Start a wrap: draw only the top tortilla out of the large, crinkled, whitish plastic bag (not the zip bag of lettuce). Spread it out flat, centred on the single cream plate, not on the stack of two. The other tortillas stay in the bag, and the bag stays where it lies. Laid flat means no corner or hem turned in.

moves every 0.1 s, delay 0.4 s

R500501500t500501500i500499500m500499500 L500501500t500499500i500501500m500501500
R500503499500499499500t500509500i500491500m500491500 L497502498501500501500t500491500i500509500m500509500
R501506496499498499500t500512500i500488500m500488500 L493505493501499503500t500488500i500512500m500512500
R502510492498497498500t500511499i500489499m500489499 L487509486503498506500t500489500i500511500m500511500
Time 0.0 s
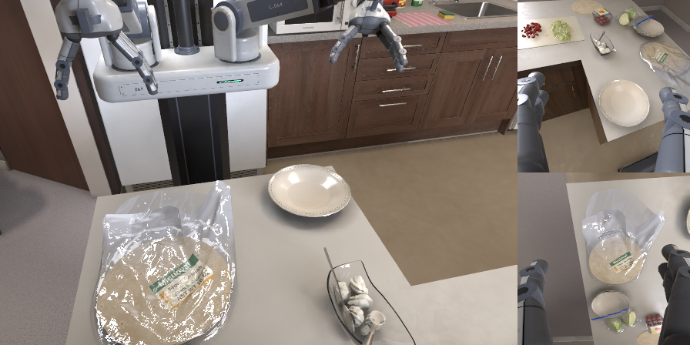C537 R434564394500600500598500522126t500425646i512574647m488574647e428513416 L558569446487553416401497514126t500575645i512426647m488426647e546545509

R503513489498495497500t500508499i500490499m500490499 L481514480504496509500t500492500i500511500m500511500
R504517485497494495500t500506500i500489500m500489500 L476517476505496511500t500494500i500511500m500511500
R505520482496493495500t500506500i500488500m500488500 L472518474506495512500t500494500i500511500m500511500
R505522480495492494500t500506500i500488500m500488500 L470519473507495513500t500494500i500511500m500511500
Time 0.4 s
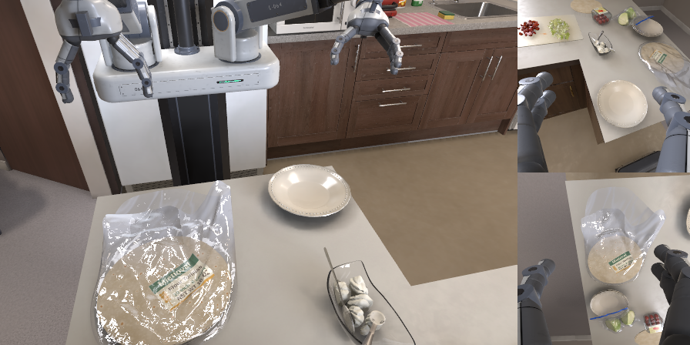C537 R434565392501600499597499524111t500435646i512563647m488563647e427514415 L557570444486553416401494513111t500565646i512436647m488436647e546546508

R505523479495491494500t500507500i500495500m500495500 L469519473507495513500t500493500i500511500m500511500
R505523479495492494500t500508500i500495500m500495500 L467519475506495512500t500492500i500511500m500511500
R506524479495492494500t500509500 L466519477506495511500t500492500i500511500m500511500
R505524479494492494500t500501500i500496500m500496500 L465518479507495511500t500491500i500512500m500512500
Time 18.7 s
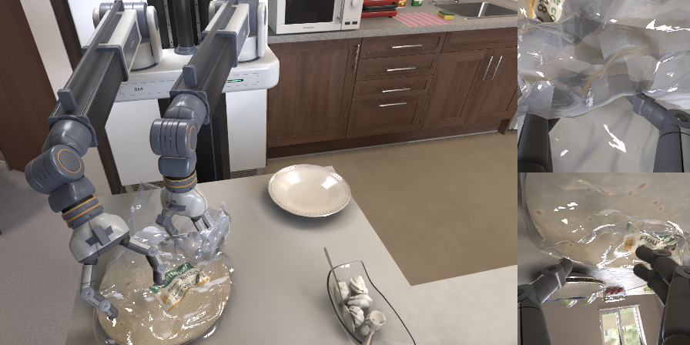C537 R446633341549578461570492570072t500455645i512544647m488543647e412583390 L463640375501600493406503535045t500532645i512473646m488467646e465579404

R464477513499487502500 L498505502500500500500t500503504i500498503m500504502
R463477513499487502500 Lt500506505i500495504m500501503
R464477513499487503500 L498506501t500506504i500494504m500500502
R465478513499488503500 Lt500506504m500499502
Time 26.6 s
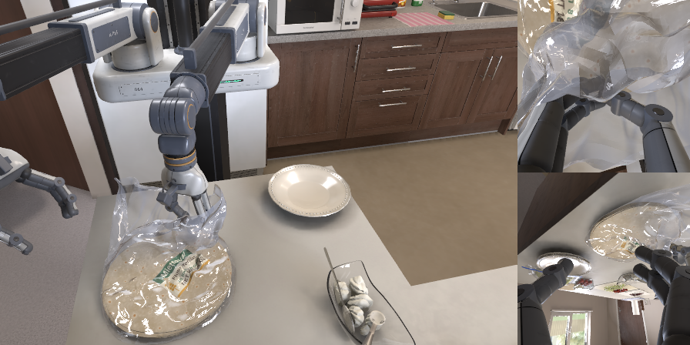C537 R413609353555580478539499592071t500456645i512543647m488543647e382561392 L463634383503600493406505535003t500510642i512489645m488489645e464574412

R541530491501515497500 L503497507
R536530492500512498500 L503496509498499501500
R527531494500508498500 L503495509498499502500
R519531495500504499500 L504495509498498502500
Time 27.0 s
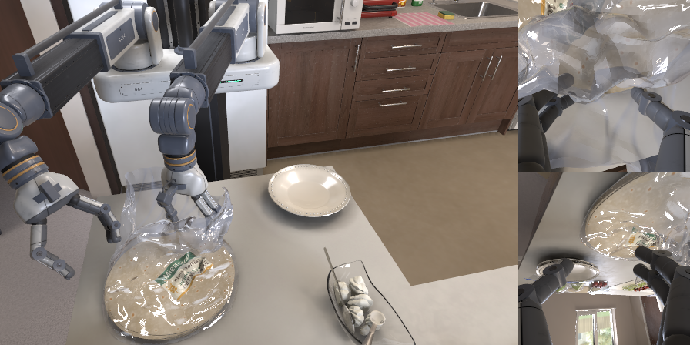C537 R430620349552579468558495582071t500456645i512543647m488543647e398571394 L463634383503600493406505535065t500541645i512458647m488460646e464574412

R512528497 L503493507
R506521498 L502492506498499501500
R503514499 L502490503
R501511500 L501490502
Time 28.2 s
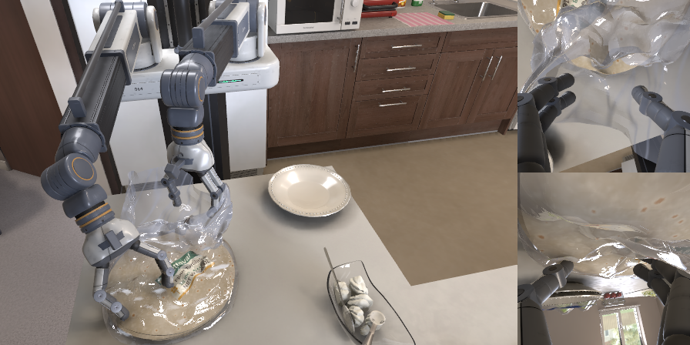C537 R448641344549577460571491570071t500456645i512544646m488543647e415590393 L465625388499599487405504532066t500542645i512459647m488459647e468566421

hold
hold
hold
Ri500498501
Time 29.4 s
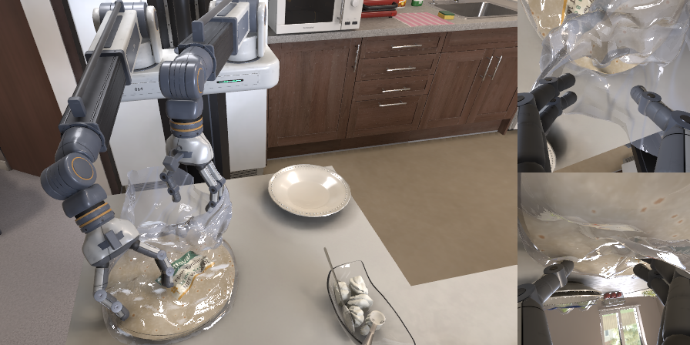C537 R448641344549577460571491570071t500456646i512543647m488543647e415590393 L465622388499599484405504532059t500538645i512462647m488462647e468564422

Rt500501500 L503524503483506505500t500484496i500512498m500512498
L503522500484505504500t500501500i500501500m500501500
L499517489488502502500
Rt500501500 L495511477493499501500m500494501
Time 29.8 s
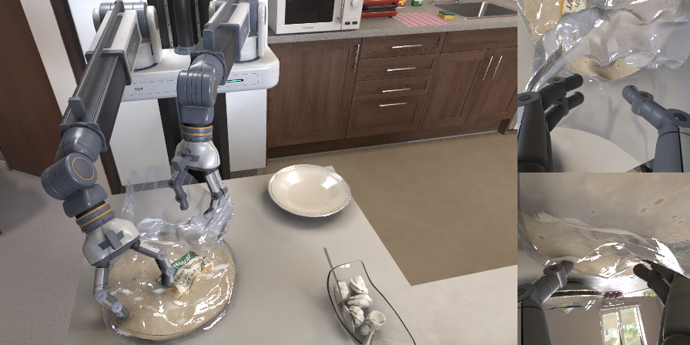C537 R448641344549577459571492570071t500456646i512543646m488543647e415590394 L466628389493594467408506538044t500530645i512469647m488469646e472572433

R500510500 L493505468498496501500t500505502m500496501
L494503465501494500500t500505501m500497500
L498498464504493499500t500504501m500498500
L502494464507494499500i500499500
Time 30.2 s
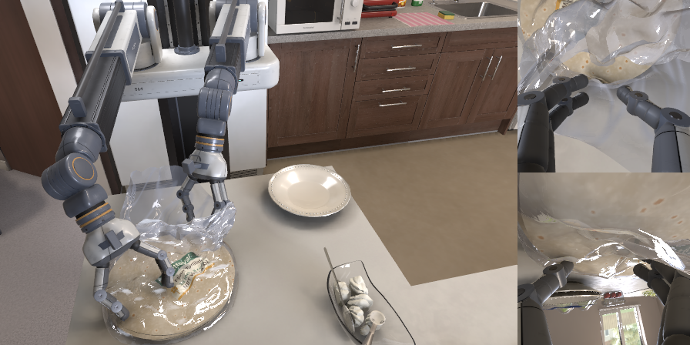C537 R448641344549577459571492570071t500455646i512543646m488543647e415590394 L467636388486585449410511542035t500526644i512473646m488474646e476583444

Rt500501500i500498501 L505489468509494499500t500499500
L506486473510495498500
L506484477509496498500
L506485482508497499500i500498501m500498501
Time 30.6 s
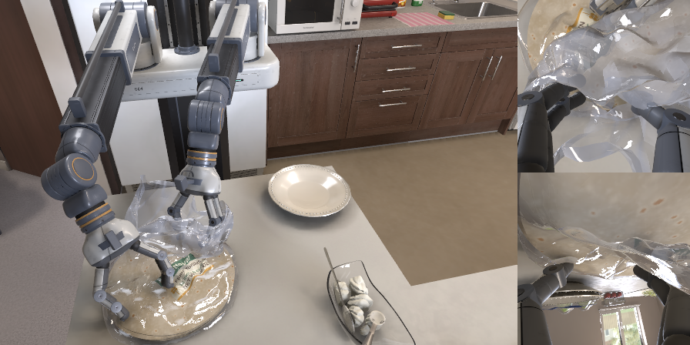C537 R448641344549577459571491569070t500456645i512543646m488543647e415590393 L465637375490585448407511536043t500531646i512472646m488471646e473583431

L504488495506500499500
L502491510506503499500
Ri500497501 L500491525507505499500t500499500m500501500
L499490534509506498500i500498500
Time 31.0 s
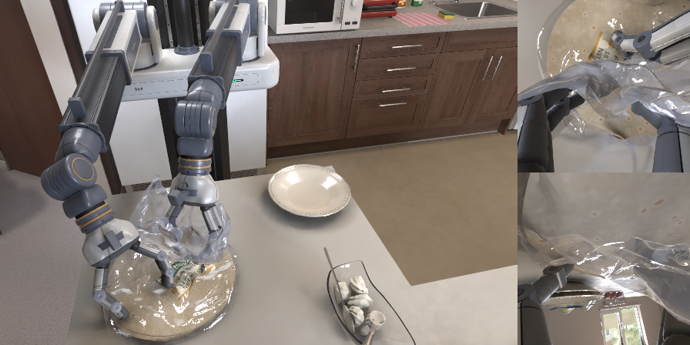C537 R448641344549577459572491569070t500456645i512543646m488543647e415590393 L468632364495591459405508531043t500531646i512472646m488470646e472576414

L498489538511503497500m500502500
Rt500500501 L498489538512499497500i500500499
L498491532510496497500
L499494524508496497500
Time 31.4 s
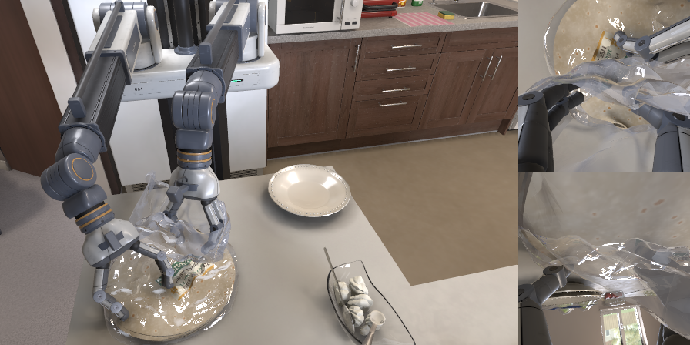C537 R448641344549577459572491569070t500456645i512544647m488543647e415590393 L469627367495594467406506533043t500530646i512471647m488469647e472570412

L499497513i500501500m500500499
L500500505
L500502500501500500500
L500502499
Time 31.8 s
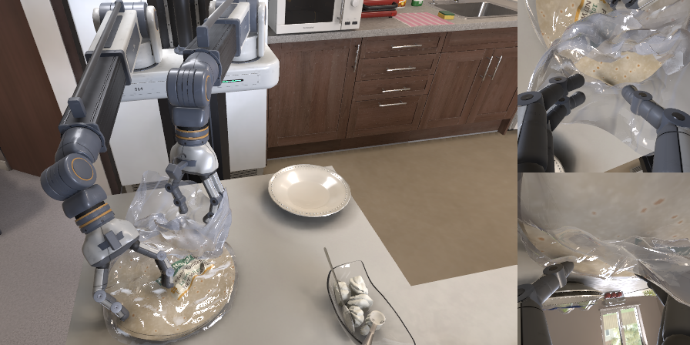C537 R448641344549577459572491569070t500456645i512543647m488543647e415590393 L468622382498598481406505535042t500530646i512470647m488471647e470564418

hold
hold
Ri500497500
hold
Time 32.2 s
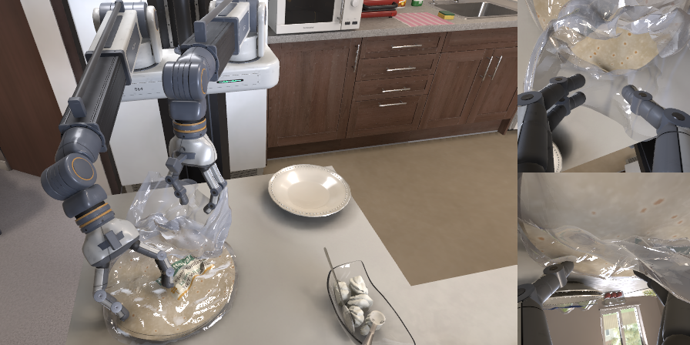C537 R448641344549577459572491569070t500456646i512543647m488543647e415590393 L467621386500599485406505533042t500530646i512471646m488471646e469563420

hold
L497508495501500500500t500507500i500493500m500493500
L493515489502500500500
L489523483504500499500
L488527481505500499500
L490529483505499499500
L492526487504499499500
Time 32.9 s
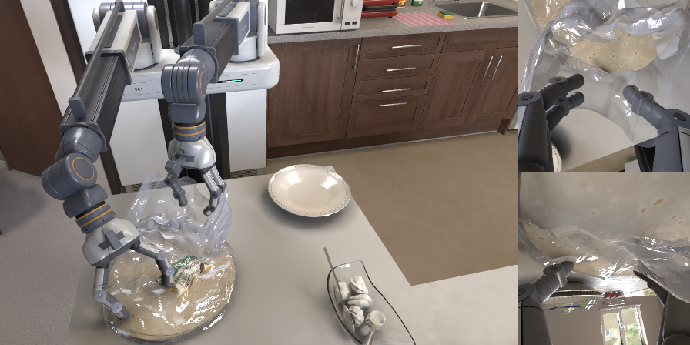C537 R448641344549577459572491569070t500456646i512543646m488543647e415590393 L467623385500599486406504533048t500533646i512468647m488468646e469564419

L495524492503500499500
Rt500501500 L498521495502500500500
L500517498
L500512499501500500500
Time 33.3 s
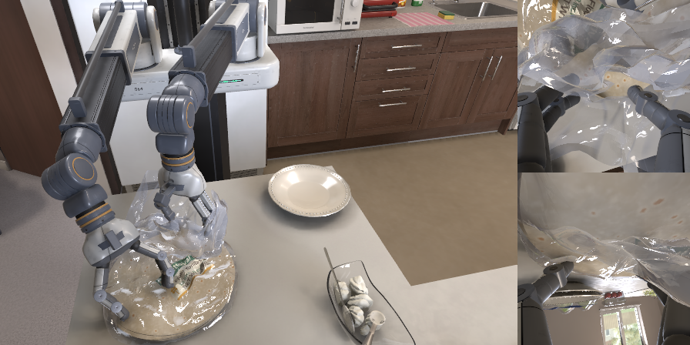C537 R448641344549577459572491569070t500456646i512543646m488543647e415590394 L463633378501600493406503533055t500537646i512465646m488464646e464571408

L500510500
L500510500500500500500
L501510500t500501500m500500501
Lm500500501
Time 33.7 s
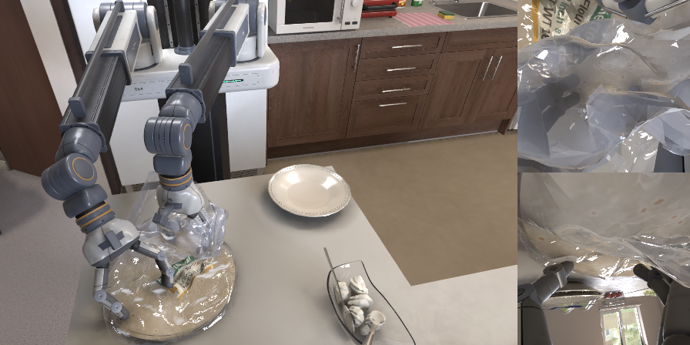C537 R448641344549577459572491569070t500456645i512543646m488543647e415590393 L462640376501600495405503533055t500537646i512465646m488464646e463578404

Ri500497501
Li500499500
Lt500501501
hold
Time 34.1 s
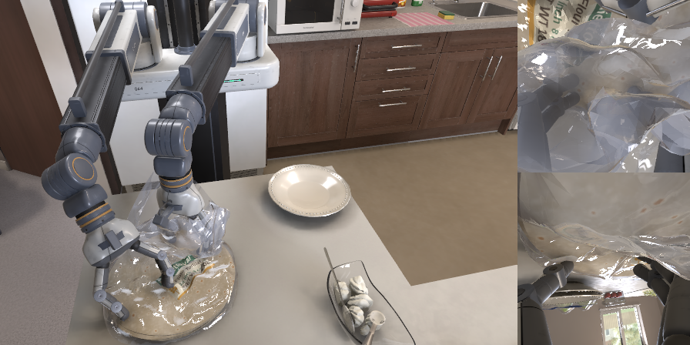C537 R448641344549577459572491569070t500456645i512543646m488543647e415591393 L462641376501600495406503533055t500536645i512464646m488464646e463579404

Lt500500501i500501500m500501501
R499504500 L500511500t500491501i500510501m500510501
R497497500 L500513500t500489500i500512500m500512500
R494486498 Lt500497500i500508500m500505500
R491474497 Lt500486497i500510498m500511498
R486469498500498501500i500501500 L500514501500500499500t500475493i500518495m500519496
R480470500500497501500t500499500i500502499 Lt500469489i500523493m500524494
R473473504499495502500 Lt500474490i500522493m500522494
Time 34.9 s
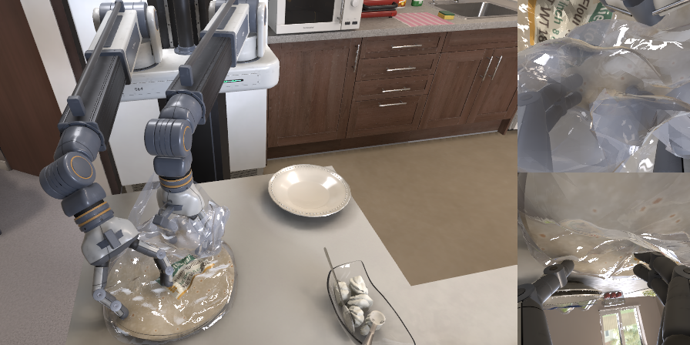C537 R448640345549578460571491570069t500456646i512541647m488543647e415590393 L462641376501600495406503533049t500534646i512469647m488467647e463579404

R467475508499494502500 Lt500484494i500517495m500517496
R463476510499493503500i500501500 L499508501t500495501i500509500m500507501
R462478510500492503500 Lt500501503i500503502m500502503
R463478509499492503500 Lt500504504i500501502m500499503
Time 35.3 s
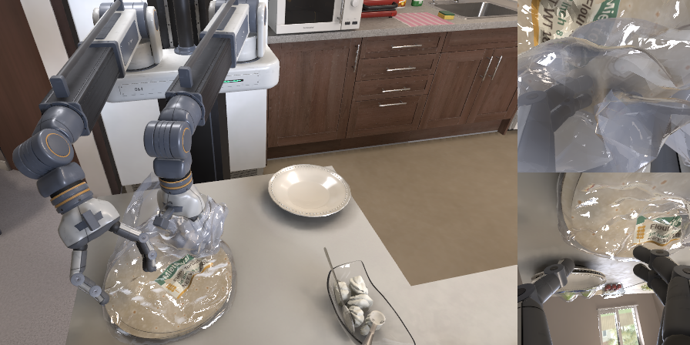C537 R441628344549578461569492572069t500456646i512542647m488543647e410580392 L462642376503600495406504532009t500510638i512484642m488484642e463580404

R462479509499493503500 Lt500505504i500500502m500498503
R463479509499493503500 Lt500506504i500498502m500497503
R465480509500493503500 Lt500507504i500497502m500496503
R472484507500494502500 Lt500507504i500497502
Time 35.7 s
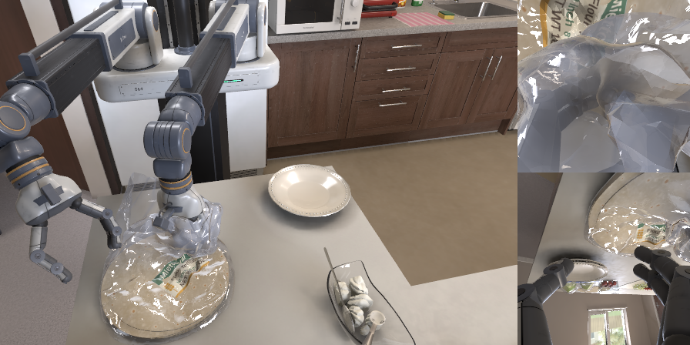C537 R429619347549579464563495578070t500456646i512543647m488543647e398570394 L462642376503600494406505532000t500507639i512489643m488489642e463580404

R479489505500496502500 L499511501500501500500t500508504m500495503
R488494502
R495498501 Li500496502
L499511501501500500500
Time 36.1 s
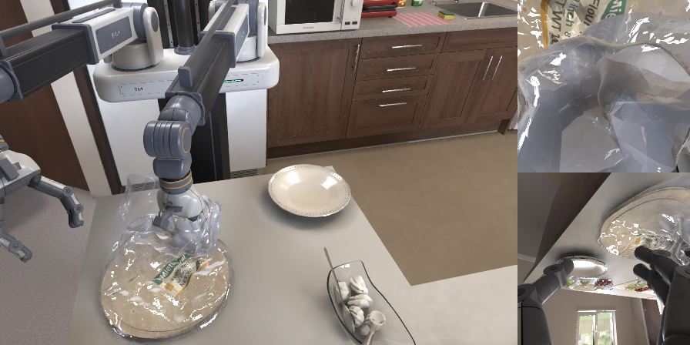C537 R412609351550581469554499584070t500456646i512543647m488543647e385562395 L462641376503600495405504532002t500508641i512489644m488489643e463580404

Lt500509504
Lm500494503
hold
hold
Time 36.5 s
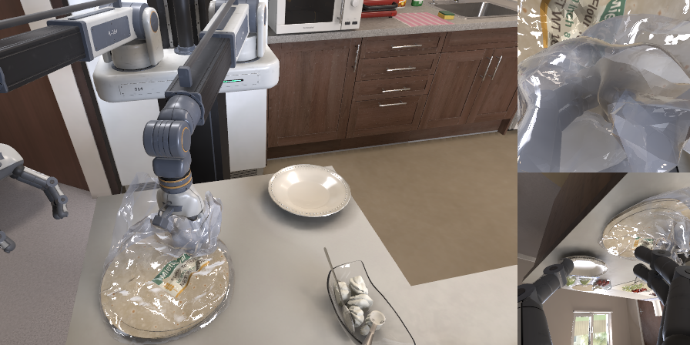C537 R407606352549581470552500585070t500456646i512543647m488543647e380558395 L462641376503600494406505533002t500508641i512488644m488489643e462580404

hold
Lt500503502i500501501m500500502
Lt500494498i500508498m500507499
Lt500485493i500515495m500514496
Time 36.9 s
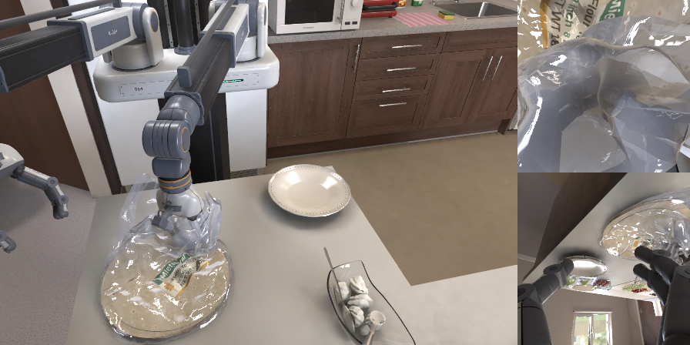C537 R408606352549582470552500585070t500456646i512543647m488543647e380558395 L462641376504600494406505533002t500508641i512488644m488489643e462580404

Lt500483492i500516494m500515495
Li500516493
Lt500484491i500517493m500515494
Lt500484491
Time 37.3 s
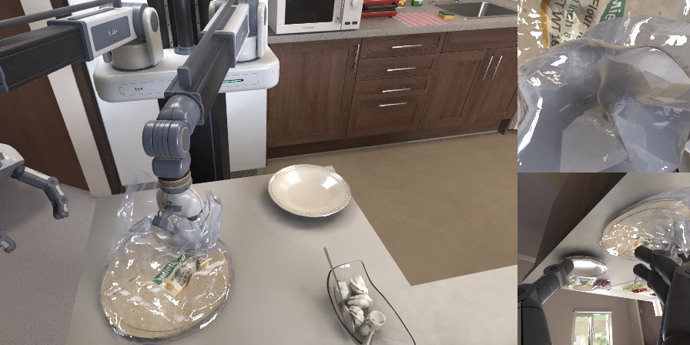C537 R408606352549582470552500585070t500456646i512543647m488543647e380558395 L462641376504600494406505533001t500508641i512489644m488490643e462580404

hold
hold
hold
hold
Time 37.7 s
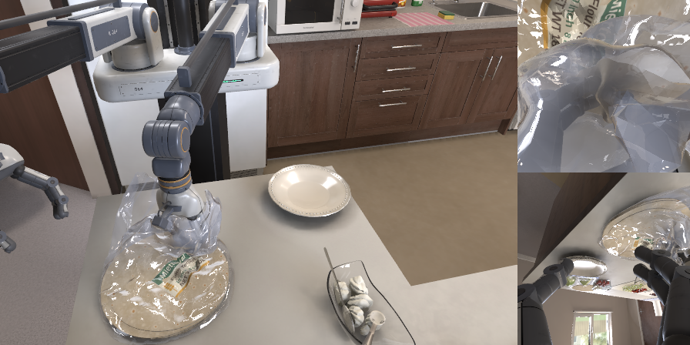C537 R408606352549582470552500585070t500456646i512543647m488543647e380558395 L462641376504600494406505533000t500506641i512490644m488490643e462580404

hold
hold
hold
L499509501
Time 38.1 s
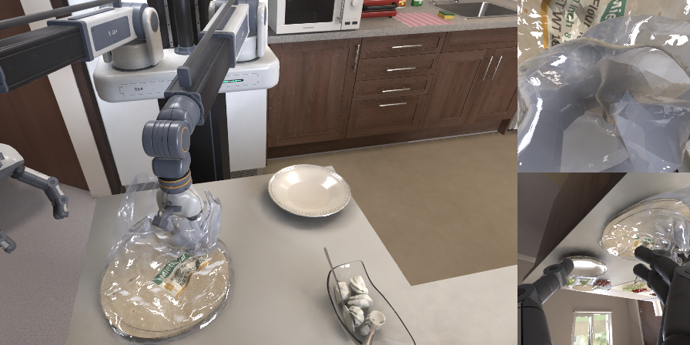C537 R408606352549582470552500585070t500456646i512543647m488543647e380558395 L462641376504600494406505533000t500506641i512490644m488490643e462580404

L499507501
L499504501
L499502501
L499500502t500483491
L500498503m500515494
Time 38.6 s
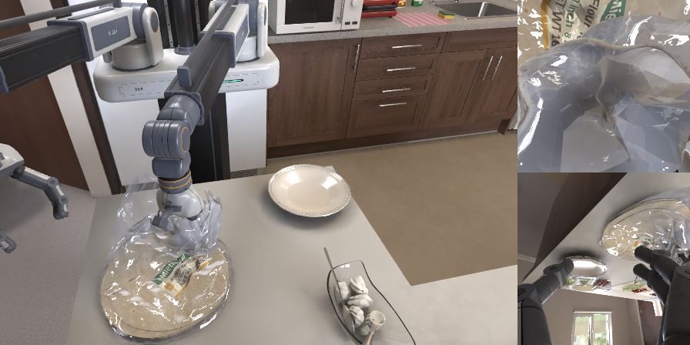C537 R408606352549582470552500585070t500456646i512543647m488543647e380558395 L462641376504600494406505533000t500506641i512490644m488490643e462580404

L500495505m500515494
L500493507i500517492m500516493
L500491511t500483490
L500490515i500517492
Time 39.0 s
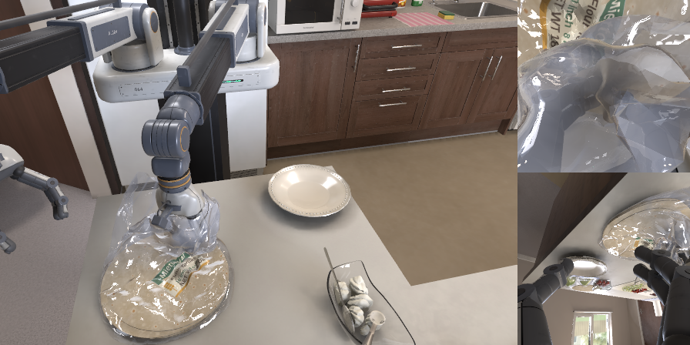C537 R408606352549582470552500585070t500456646i512543647m488543647e380558395 L462641376503600495406505533000t500506641i512491644m488491644e462579404

L500489519
L500490522
L500493518t500482490
hold
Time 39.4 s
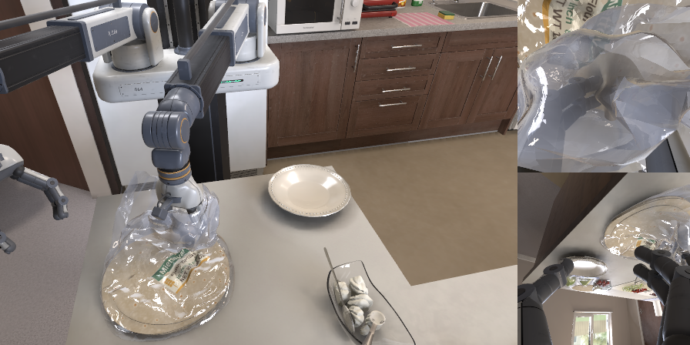C537 R408606352549582470552500585070t500456646i512543647m488543647e380558395 L462638379503600495406505533000t500506641i512491644m488492644e462577407

L500499502
Li500517492m500516493
hold
hold
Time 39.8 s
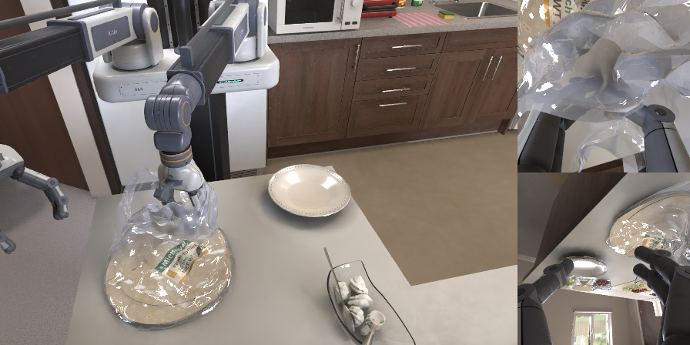C537 R408606352549582470552500585070t500456646i512543647m488543647e380558395 L461634387503600495406505533000t500506641i512492645m488492644e462573414

Lm500517492
Li500518491
hold
R506504499501502499500 Lt500481489
R515509498502505497500
R527515497504509495500
R535520495506513493500
R541523494507515492500
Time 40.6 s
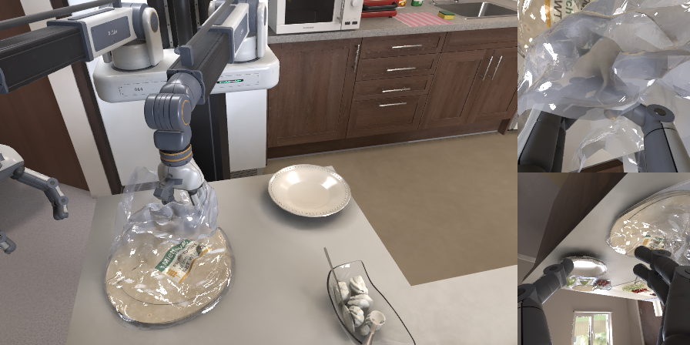C537 R408606352549582470552500585070t500456646i512543647m488543647e380558395 L461634387503600495406505533000t500506642i512492645m488492645e462573415

R543524494507516492500
R544523495507516492500
R543524495507516492500
R541525494506514492500
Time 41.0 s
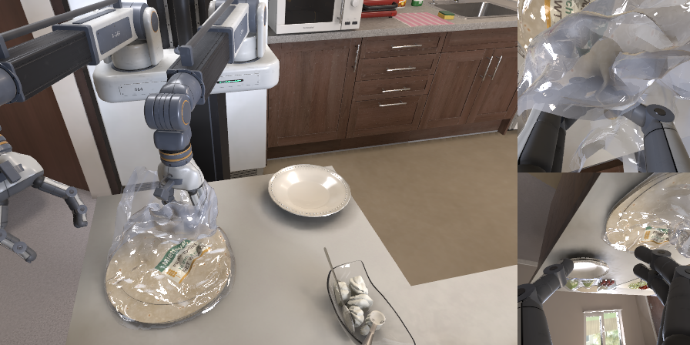C537 R417611351551580469561492579070t500456646i512543647m488543647e387563395 L461634387503600495406505533000t500506642i512492645m488492645e462573415

R537527494505513493500
R529529495504509495500
R521531497502505498500
R512528498
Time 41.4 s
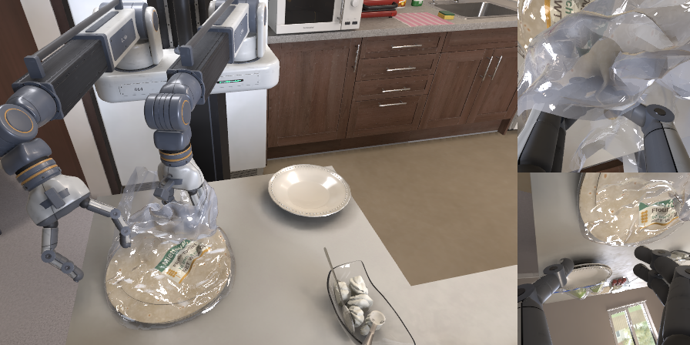C537 R435621348552578466575477562070t500456646i512543647m488543647e401572395 L461634387503600495406505533000t500506642i512492645m488492645e462573415

R507520500
R502514500
R500511501
R500508501
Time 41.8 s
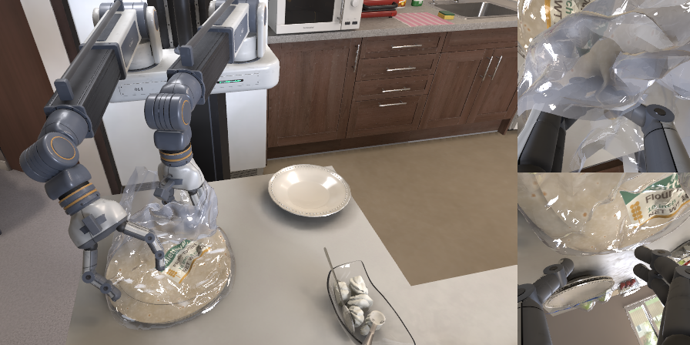C537 R447632346553577463581468549070t500456646i512543647m488543647e412583394 L461634387503600495406505533000t500506642i512492645m488492645e462573415

hold
hold
R500504501501500499500
hold
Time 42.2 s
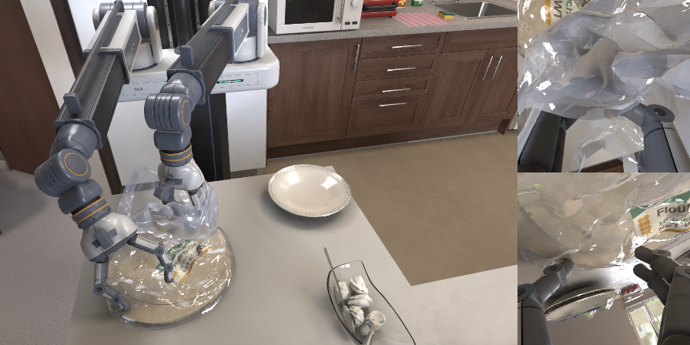C537 R449639346552577463581468549070t500456646i512543647m488543647e413588393 L461634387503600495406505533000t500506642i512492645m488492645e462573415

Rt500498500 L500500501
L500495506498500501500
R500505501 L499488514496499503500
L498481522494499504500
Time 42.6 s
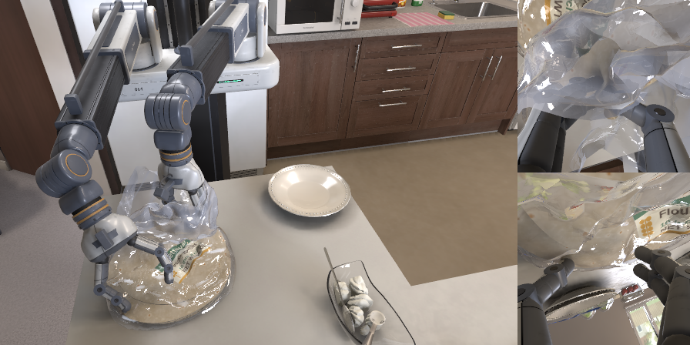C537 R449639346552576462581469549069t500457645i512543647m488543647e413589394 L461634387503600495406505533000t500506642i512492645m488492645e462573415

Rt500497501 L498478527493498505500
L498475529493499505500
L498473528493499505500
Rt500496500 L499471528492501505500
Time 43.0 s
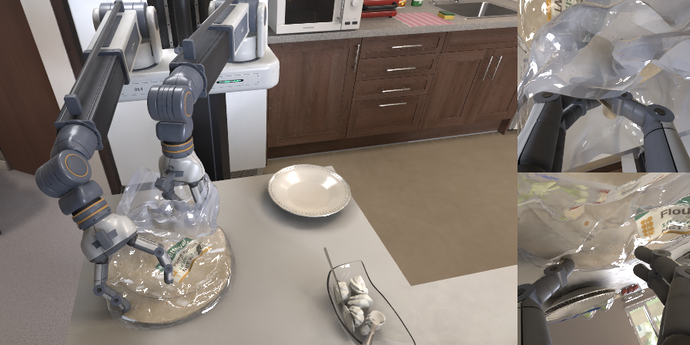C537 R449639346552576462581469550069t500457645i512543647m488543647e413589394 L461631390501600491405504532000t500506642i512492645m488492645e463571419

L501468529491502505500
L502465529491503504500
L503464528491503503500
Rt500496501 L502470524493503503500
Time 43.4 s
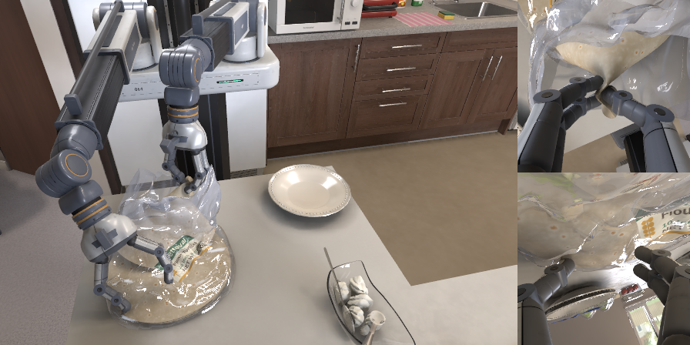C537 R449639346552576462581469550069t500457646i512543647m488543647e413589394 L460620401495598481405501530000t500506642i512492645m488492645e465564435

L502477518494503503500
L501487510
Rt500495500
hold
